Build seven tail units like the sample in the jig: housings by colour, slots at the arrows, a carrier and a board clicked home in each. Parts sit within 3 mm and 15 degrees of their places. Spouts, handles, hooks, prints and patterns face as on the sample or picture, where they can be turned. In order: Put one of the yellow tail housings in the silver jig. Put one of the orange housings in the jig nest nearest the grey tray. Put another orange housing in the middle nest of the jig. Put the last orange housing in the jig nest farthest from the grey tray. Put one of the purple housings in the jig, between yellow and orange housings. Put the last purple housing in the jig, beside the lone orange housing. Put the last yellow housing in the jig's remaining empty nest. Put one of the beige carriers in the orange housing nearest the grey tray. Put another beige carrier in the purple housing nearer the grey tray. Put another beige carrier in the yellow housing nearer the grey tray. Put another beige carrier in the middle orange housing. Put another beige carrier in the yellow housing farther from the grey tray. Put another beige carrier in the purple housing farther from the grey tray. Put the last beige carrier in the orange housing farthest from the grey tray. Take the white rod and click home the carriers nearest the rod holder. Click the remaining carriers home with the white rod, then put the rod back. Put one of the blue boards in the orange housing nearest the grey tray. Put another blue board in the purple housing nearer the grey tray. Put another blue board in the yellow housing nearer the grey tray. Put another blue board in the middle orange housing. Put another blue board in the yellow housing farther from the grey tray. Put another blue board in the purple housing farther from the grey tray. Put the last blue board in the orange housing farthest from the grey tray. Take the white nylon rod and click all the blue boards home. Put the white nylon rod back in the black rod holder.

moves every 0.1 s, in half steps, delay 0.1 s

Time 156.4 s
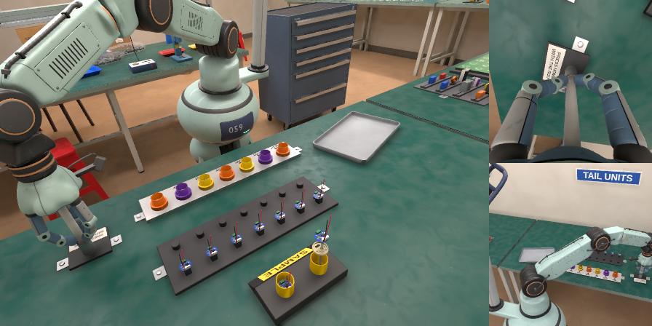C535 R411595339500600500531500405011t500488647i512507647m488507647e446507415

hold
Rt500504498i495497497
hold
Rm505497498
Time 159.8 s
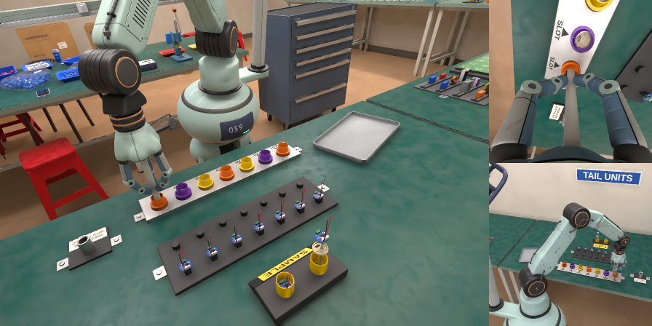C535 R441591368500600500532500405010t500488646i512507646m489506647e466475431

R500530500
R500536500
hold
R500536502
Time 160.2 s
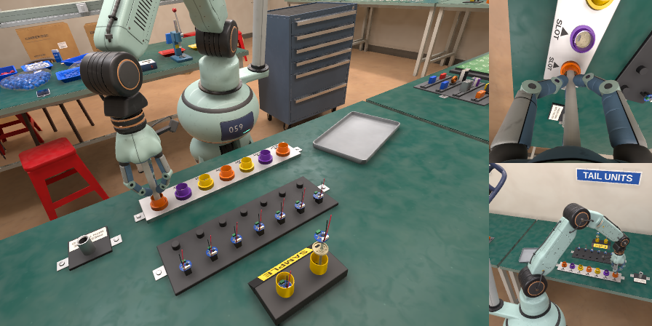C535 R441592368500600499532499405009t500488646i512506646m489506646e465476431

hold
hold
R500512502
R500490502
R498472500
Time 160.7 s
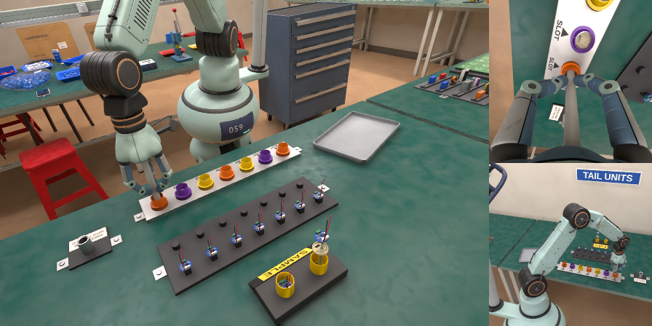C535 R441592368500600500532500405010t500488646i512507646m489506647e466475431

R500460502
R511466506
R522478512
R543490525
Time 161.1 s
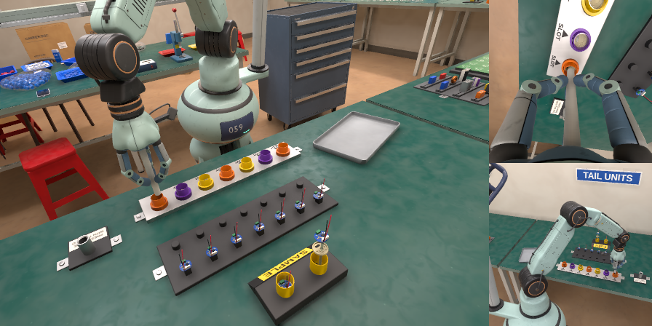C535 R443585369500600500532500405010t500488646i512507646m489506647e467472434

R558498532
R552506528
R534514518
R516526507
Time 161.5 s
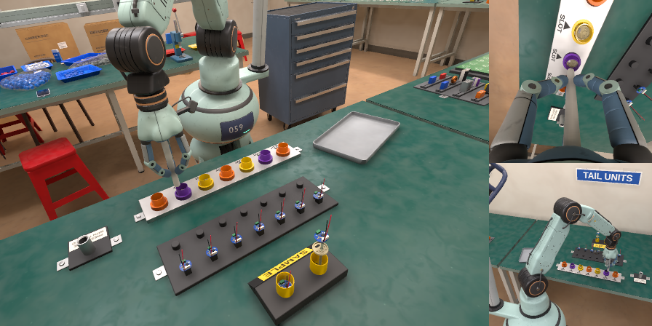C535 R453585375500600500532500405010t500488646i512507646m489506647e472468439

R504532501
R500528500
R500518500
R500518500
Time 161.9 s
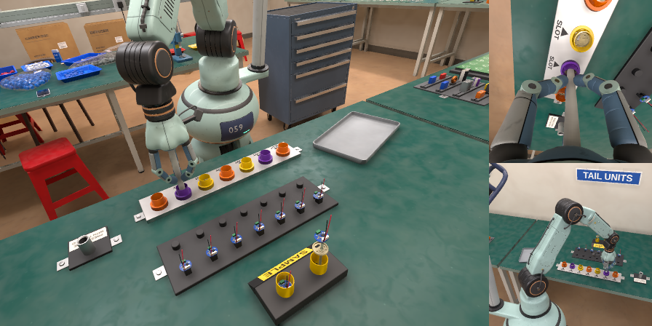C535 R454591375500600500532500405010t500488646i512507646m489506647e472469437

R500522500
R500530500
R500536502
R500536502
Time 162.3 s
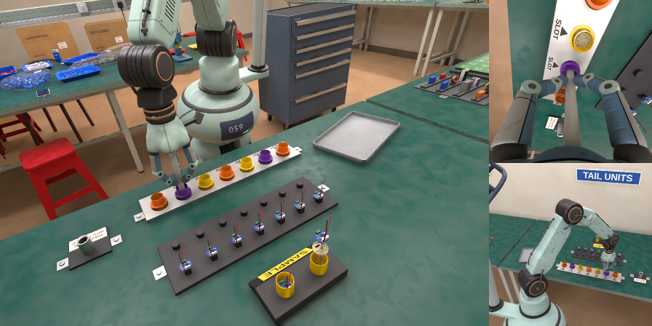C535 R454592375500600499532499405009t500488646i511506646m489506646e472470436

R500536502502502500500
hold
hold
R500512502
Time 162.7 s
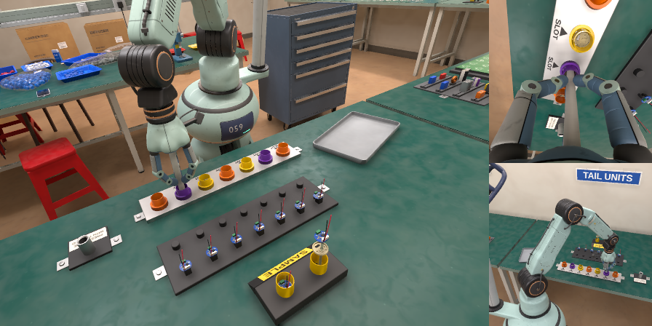C535 R454592375500600499531499405009t500488646i511506646m489506646e472470436

R500490502
R500474500
R500460502
R509466506
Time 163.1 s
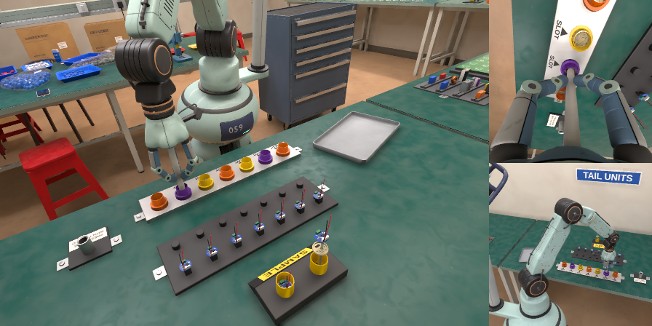C535 R454588375500600500531500405010t500488646i512507646m489506647e473469438

R524478512
R547490526
R563498536
R554506531
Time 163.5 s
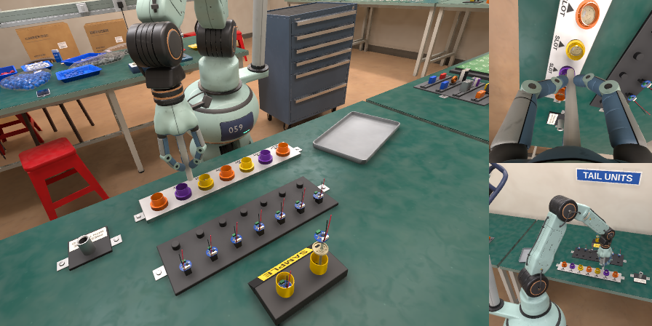C535 R463584381500600500531500405010t500488646i512507646m489506647e477464444

R536514518
R516520507
R504524501
R500526500
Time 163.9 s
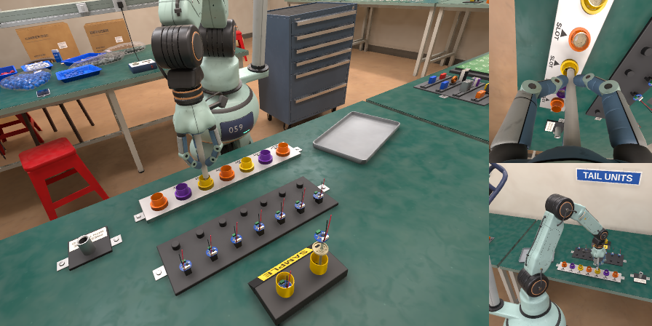C535 R468588383500600500531500405010t500488646i512507646m489506647e479464444

R500524500
R500514500
hold
R500480500
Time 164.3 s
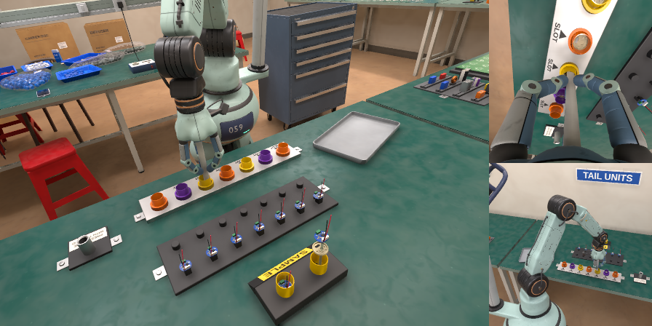C535 R468591383500600500531500405010t500488646i512507646m489506647e479466442

R500458500
R495456497
R488470492
R476484478
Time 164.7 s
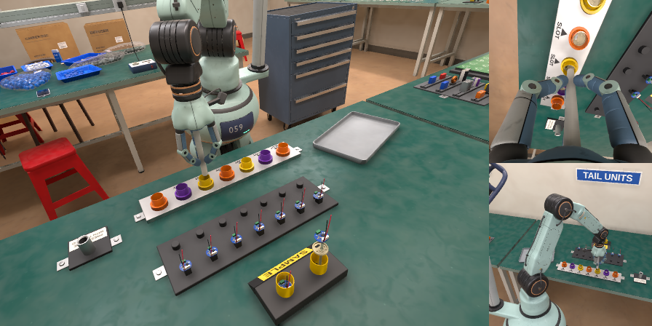C535 R467584383500600500531500405010t500488646i512507646m489506647e479463446

R468494467
R470500471
R480500481
R490500492
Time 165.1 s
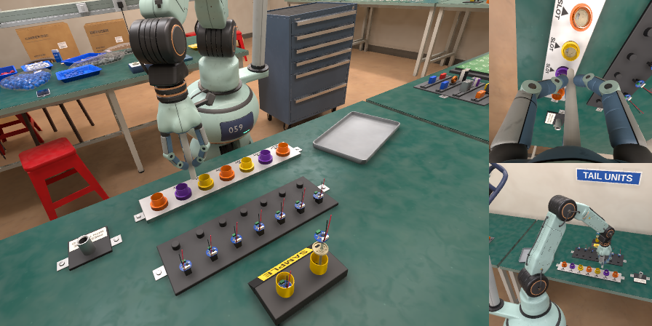C535 R461583376500600500531500405010t500488646i512507646m489506647e476465442

hold
hold
hold
R510500510
R520502521
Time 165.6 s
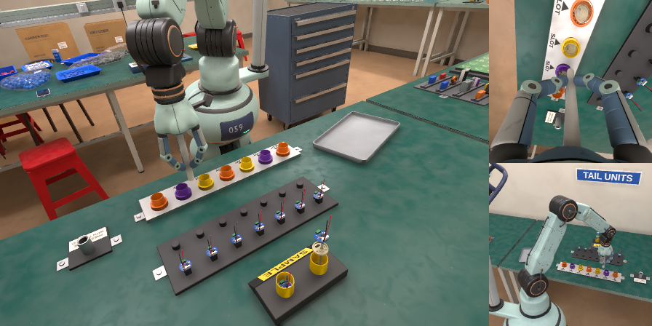C535 R461583376500600500531500405010t500488646i512507646m489506647e476465442

R525506528
R525508528
R518514519
R510520510
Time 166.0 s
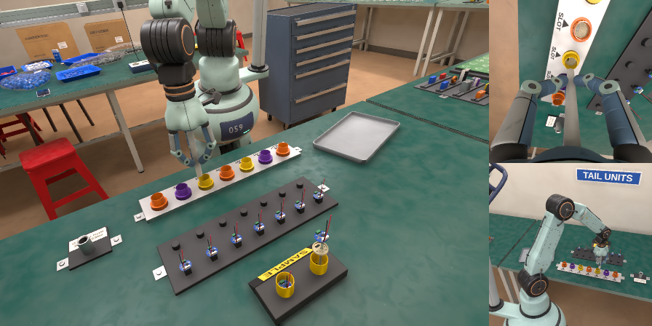C535 R465584381500600500531500405010t500488646i512507646m489506647e478463445

R505526503
R500530500
R498526500
R500520500
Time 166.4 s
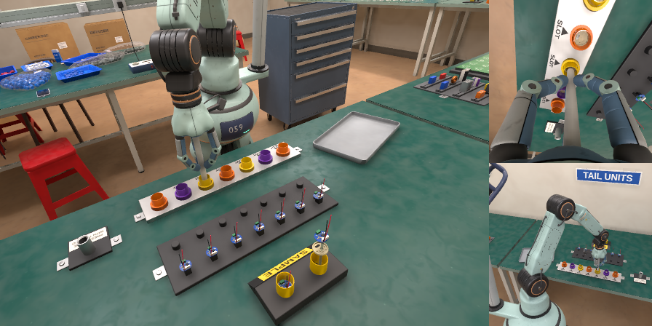C535 R467589383500600500531500405010t500488646i512507646m489506647e478465443

R500518500
R500520500
R500530500
R500534500
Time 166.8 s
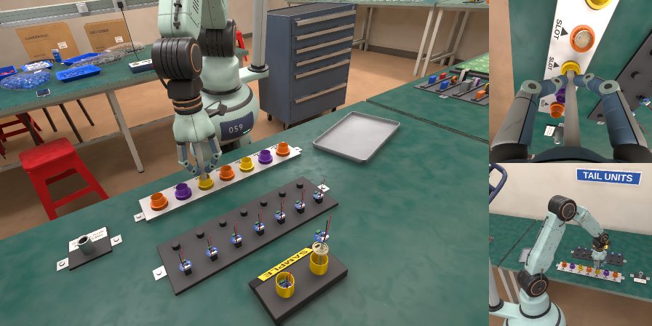C535 R467592383500600500531500405009t500488646i511507646m489506647e478466441

R500536502
hold
hold
R500514502
R500490502
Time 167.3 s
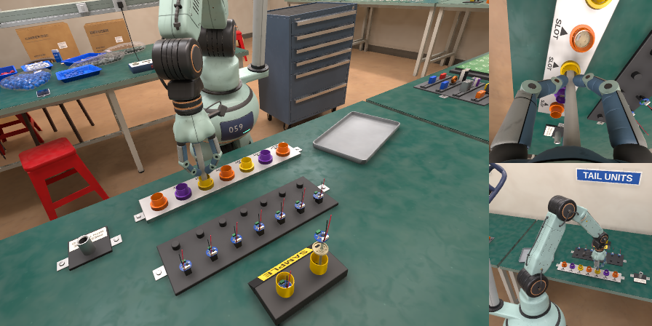C535 R467592383500600499531499405009t500487646i511506646m489506646e478466441

R500472500
R500460502
R509466506
R522478512
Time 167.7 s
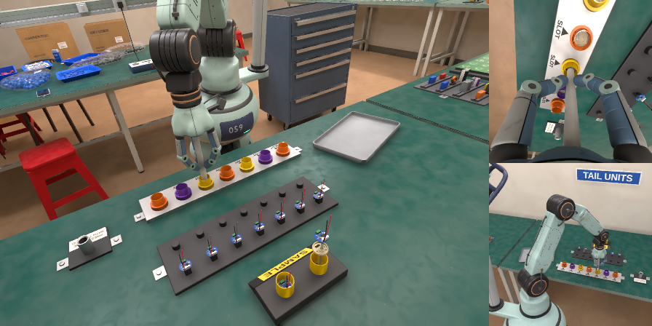C535 R467586383500600500531500405010t500487646i512507646m488506647e479463446

R545490523
R561498534
R552506529
R532516519
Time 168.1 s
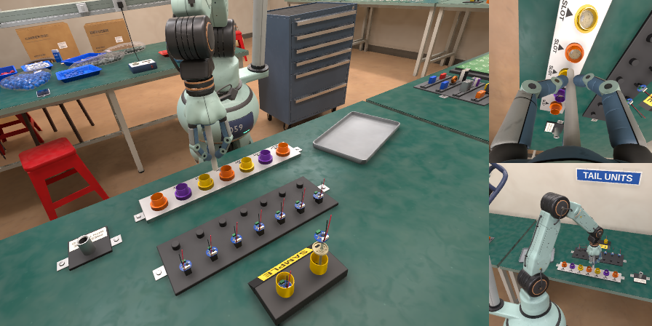C535 R476584388500600500531500405010t500487646i512507646m488506647e482461450

R514526508
R505532503
R500526500
R500518500
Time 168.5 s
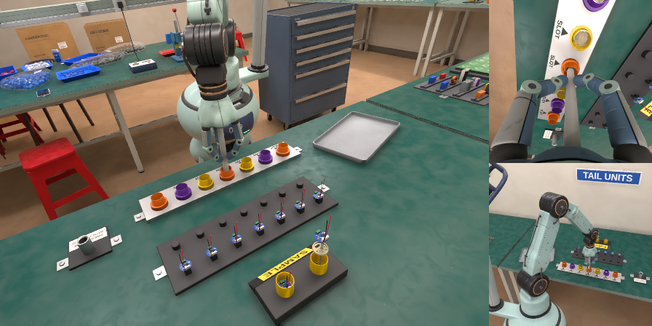C535 R480589390500600500531500405010t500487646i512507646m488506647e484462448

R500518500
R500522500
R500530500
R500536500
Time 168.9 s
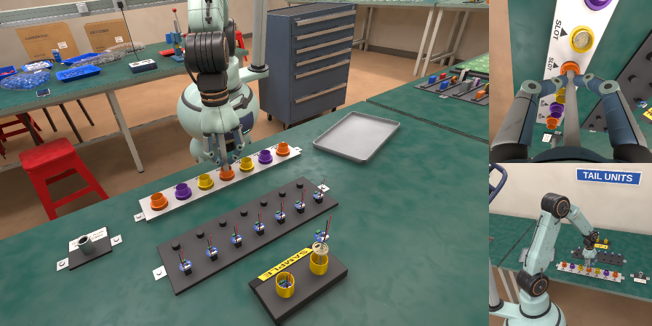C535 R480592390500600499531500405009t500488646i511507646m489506647e484463446

R500536502
hold
hold
R500514502
R500490502
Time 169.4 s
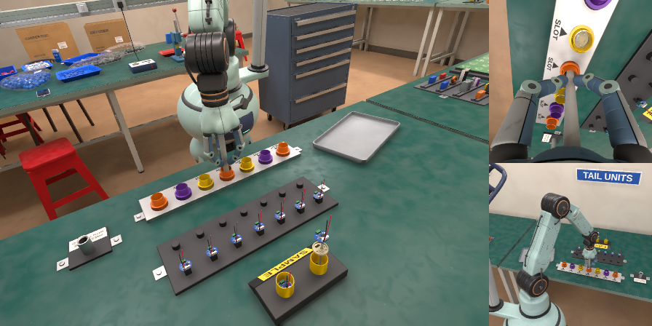C535 R480592390500600499531499405009t500487646i511506646m489506646e484463446

R500472500
R500460502
R509466506
R522480512
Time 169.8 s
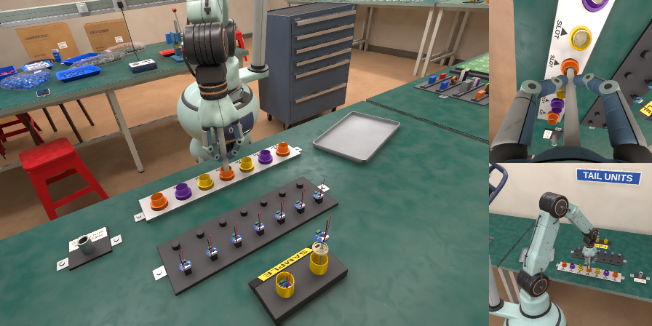C535 R480587390500600500531500405010t500487646i511507646m489506647e484461450

R545490525
R559498534
R550506530
R532516519
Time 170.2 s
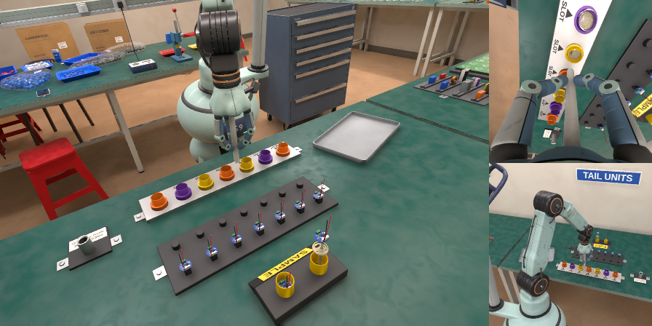C535 R490585396499600500531500405010t500487646i511507646m489506647e487458455

R516526507
R505532503
R500526500
R498518498
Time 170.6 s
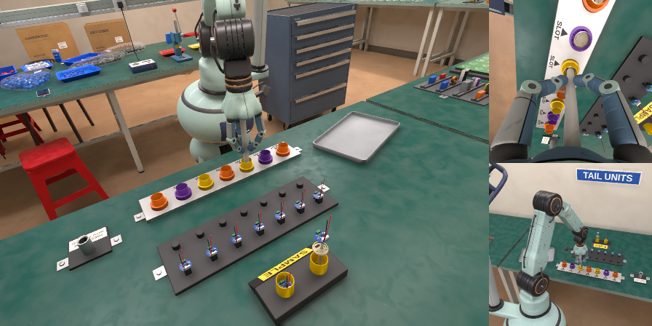C535 R493589398500600500531500405010t500487646i511507646m489506647e488460453

R498518500
R500522500
R500530500
R500536502
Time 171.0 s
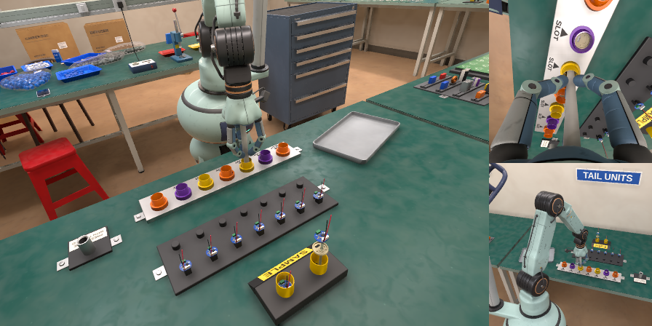C535 R493592398500600500531500405009t500488646i511507646m489506647e488461451

R500536502
hold
hold
R500514502
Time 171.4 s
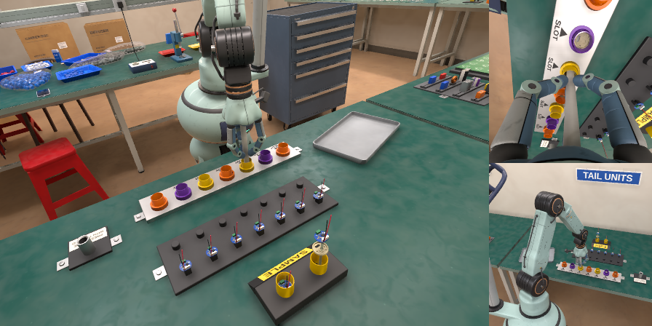C535 R493592398500600499531499405009t500488646i511506646m489506646e488461451

R500492502
R500474500
R500460502
R509466506
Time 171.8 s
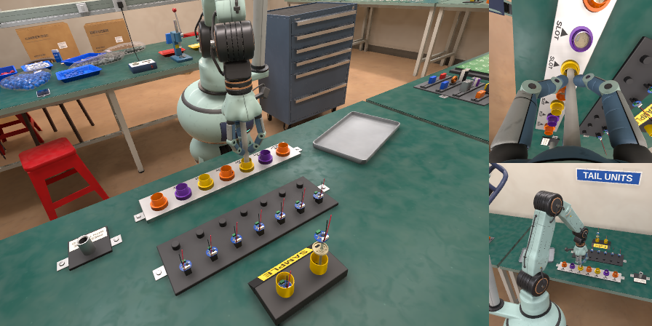C535 R493588398500600500531500405010t500487646i511507646m489506647e488460453

R522478512
R545490523
R558498532
R550506528
